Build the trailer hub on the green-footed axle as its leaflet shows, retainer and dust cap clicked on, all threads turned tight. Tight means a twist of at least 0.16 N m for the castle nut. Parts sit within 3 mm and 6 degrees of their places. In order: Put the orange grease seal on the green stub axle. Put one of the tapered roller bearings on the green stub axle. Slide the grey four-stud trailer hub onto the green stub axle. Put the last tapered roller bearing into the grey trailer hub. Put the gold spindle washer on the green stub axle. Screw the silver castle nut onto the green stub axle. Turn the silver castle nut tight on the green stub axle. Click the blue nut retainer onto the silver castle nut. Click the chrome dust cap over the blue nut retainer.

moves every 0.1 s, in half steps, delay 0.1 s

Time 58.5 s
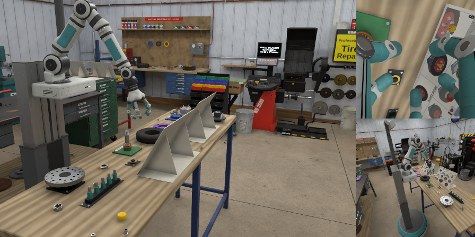C515 R451608675532595496555478420065t500460646i539487646m524533646r476533646l461488646e374465685

R563522509489468489500
R549514507490474494500
R534508507493480495500
R519502506495486496500
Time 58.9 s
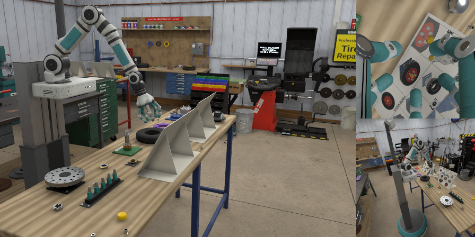C515 R463612677538592496569469434065t500460646i539487646m524533646r476533646l461488646e381470685

R510502502496492498500
R502500501498496499500
R498498499
hold
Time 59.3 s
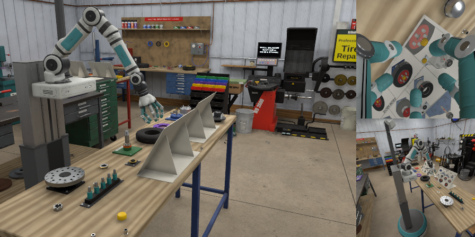C515 R464613677539592496571467438065t500460646i539487646m524533646r476533646l461488646e382471685

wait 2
B500502500
B500506500
B500511500
B500516500
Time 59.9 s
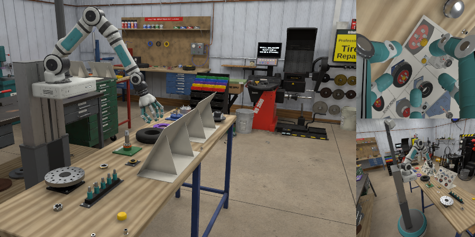C515 R465613678539592496571467437065t500460646i539487646m524533646r476533646l461488646e383471688

B500521500
B500525500
B500529499
B501533499
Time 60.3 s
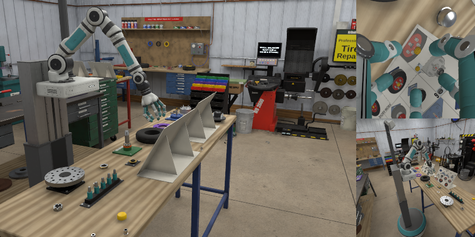C515 R469613689539592496571467437065t500460646i539487646m524533646r476533646l461488646e387471697

B501537500
B500541500
B500544499
B500547499
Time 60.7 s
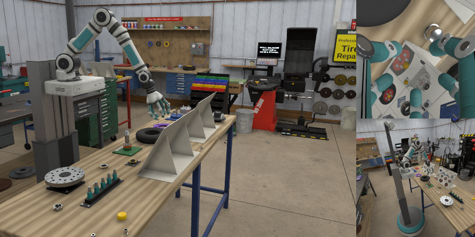C515 R475613702539592496571467437065t500460646i539487646m524533646r476533646l461488646e393471713

B500551500
B500554500
B501556499
B501558499
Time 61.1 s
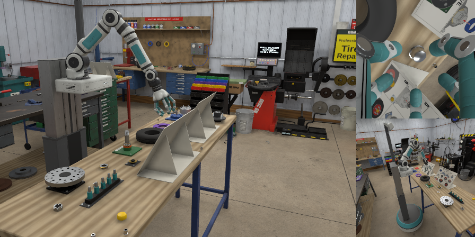C515 R484613723539592496571467437065t500460646i539487646m524533646r476533646l461488646e403471734

B501560500
B500562500
B500564499
B500565499
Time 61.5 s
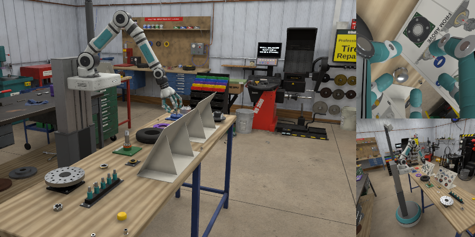C515 R496613750539592496571467437065t500460646i539487646m524533646r476533646l461488646e413471759

B501565499
B501565500
B501566500
B500566499
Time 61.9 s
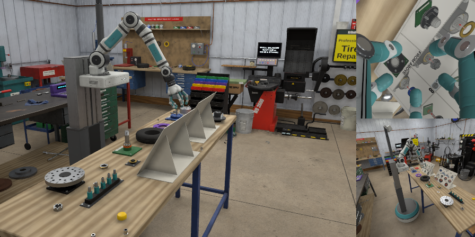C515 R506613773539592496571467437065t500460646i539487646m524533646r476533646l461488646e424471785

B500565499
B500563499
B501562499
B501561499
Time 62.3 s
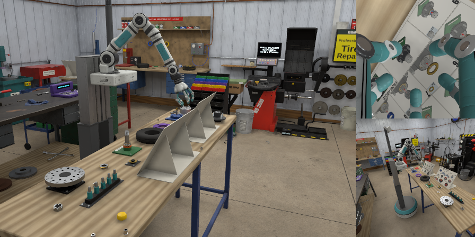C515 R516613799539592496570467437065t500460646i539487646m524533646r476533646l461488646e435471811

B500560500
B500558500
B500555499
B501552499
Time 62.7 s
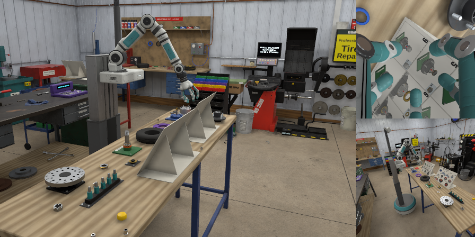C515 R527613822539592496570467437065t500460646i539487646m524533646r476533646l461488646e445471834

B501549500
B500546500
B500542500
B500538499
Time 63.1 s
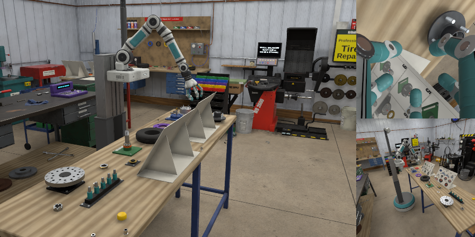C515 R536613843539592496570467437065t500460646i539487646m524533646r476533646l461488646e453471852

B500535499
B500531500
B501527500
B501522500
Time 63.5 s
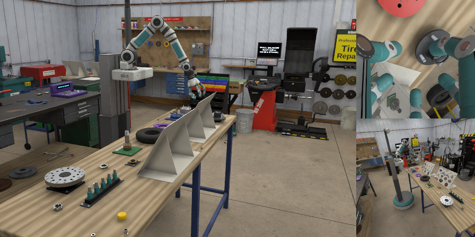C515 R541613856539592495570467437065t500460646i539487646m524533646r476533646l461488646e459471865

B500518500
B500513500
B500509500
hold
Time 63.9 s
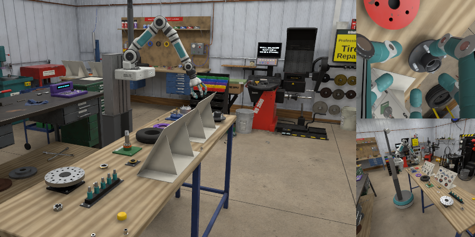C515 R544613861539592495570467437065t500460646i539487646m524533646r476533646l461488646e461471870

hold
hold
hold
hold
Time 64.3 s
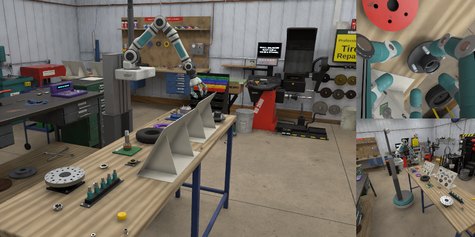C515 R544613861539592496570467436065t500460646i539487646m524533646r476533646l461488646e462471871

R505502493499498502500
R515508485498498504500
R533518472499496508500
R549526466498496514500
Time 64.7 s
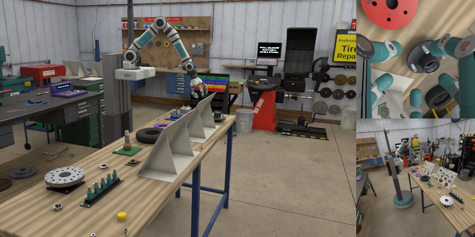C515 R547614859537593495571468438065t500460646i539487646m524533646r476533646l461488646e465475869

R563532463500496522500
R570534466502498527500
R568530467502498527500
R563524468502496522500
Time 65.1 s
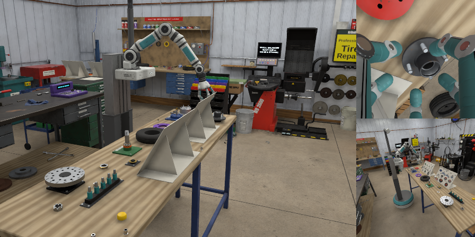C515 R561622852520598497577482439065t500460646i539487646m524533646r476533646l461488646e477491865

R559518466502494520500
R551512465503492519500
R543506468502492516500
R529502477502494512500
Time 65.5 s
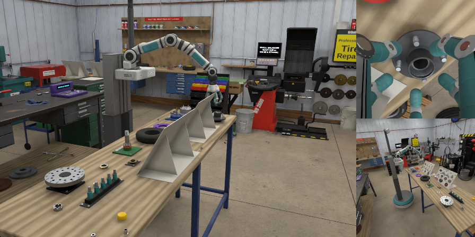C515 R573626845504600499582496443065t500460646i539487646m524533646r476533646l461488646e485511861

R515498485
R506496492500498500500
hold
R498498499500500500500
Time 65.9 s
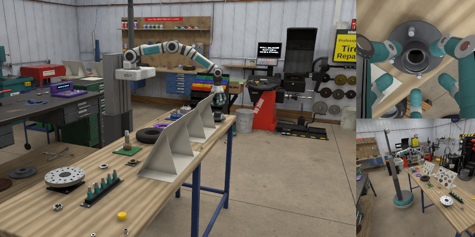C515 R576626842500600500584500445065t500460646i539487646m524533646r476533646l461488646e487516860

hold
hold
R498508495
R498522488
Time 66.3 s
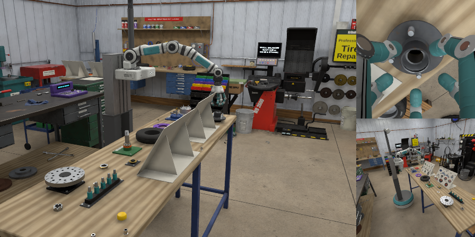C515 R576627842500600500584500445065t500460646i539487646m524533646r476533646l461488646e487518860

R502540479
R506552474
R504554480
R502546490
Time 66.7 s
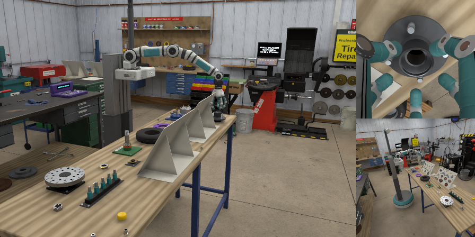C515 R578636838500600500584500445065t500460646i539487646m524533646r476533646l461488646e488530858

R499532497
R496520498
R496508498
R496502498
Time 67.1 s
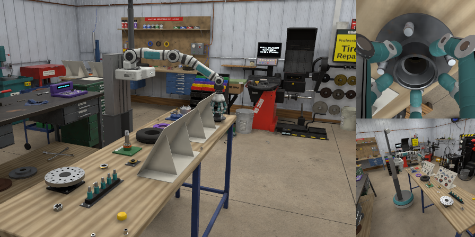C515 R578643837500600500584500445065t500460646i539487646m524533646r476533646l461488646e489535857

hold
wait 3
R496496500
hold
R496496500
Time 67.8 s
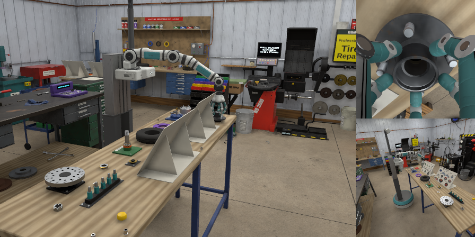C515 R578643837500600500584500445065t500460646i539487646m524533646r476533646l461488646e489535857

hold
hold
Rm499499500r500499500l501500500
Rt500504500i496501500m497496500r502497500l504501500
hold
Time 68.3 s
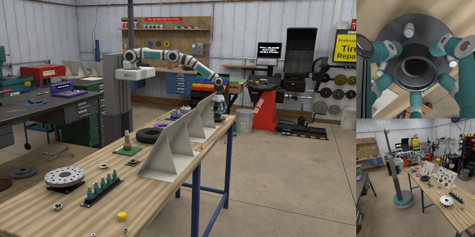C515 R578643837500600500584500445061t500461646i537488646m522531647r477532646l463488646e489535858

Rm497496500r502497500
Rt500504500i496501500m497496500r502497500l504501500
Ri496502501m501500500r502497501
Rt500504501m501500500r499501501l504501501
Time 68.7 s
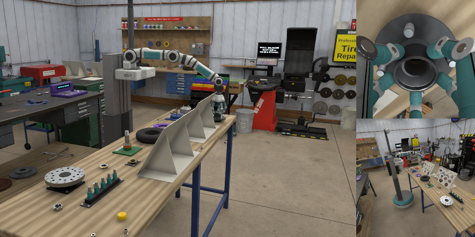C515 R578643837500600500584500445056t500465646i534489646m521529647r478530647l466489646e489534858

Rt500507498i490504497m492489496r506491497l510503497
Rt500525488i466511480m477468479r522470480l534511481
Rt500538474i451516458m468456457r531457458l549516459
R496496498t500542468i448517449m466454448r533455450l552517450
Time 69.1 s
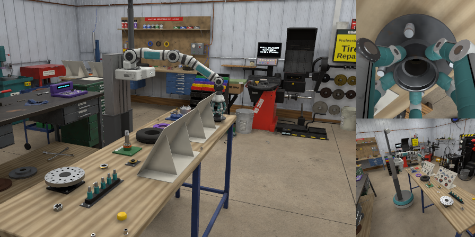C515 R578643837500600500584500445051t500468646i531489646m520528646r480528646l468490646e489535858

R496490498t500541469i449517451m467454449r532456451l551517451
R498480499t500540470i449517452m467454450r532456452l551516453
R497466501
R497446503
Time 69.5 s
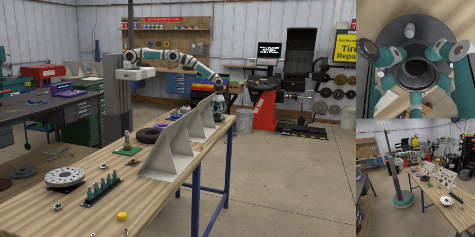C515 R578643837499600500584501445051t500469645i531490645m520528646r480528645l469490645e489533858

R494424508
R489404517
R483402532
R478408547
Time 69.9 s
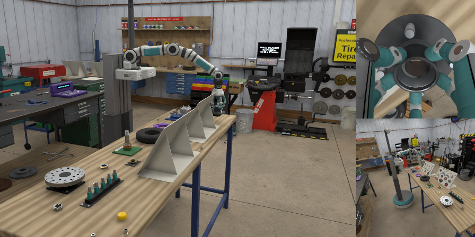C515 R576627841500600500584500445051t500469645i531490645m520528646r480528645l469490645e487516860

R472414562500502500500
R469412570500504500500
R467416575500504500500
R466422577500504500500
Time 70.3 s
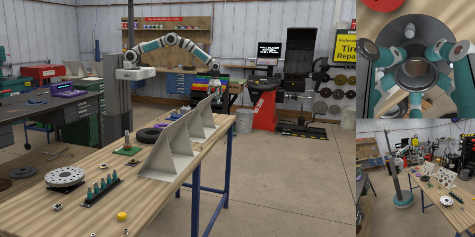C515 R570612856500600500582500443051t500469645i531490645m520528646r480528645l469490645e481497868

R467426575502504501500
R468428571502504501500
R470436561
R472442553500502500500
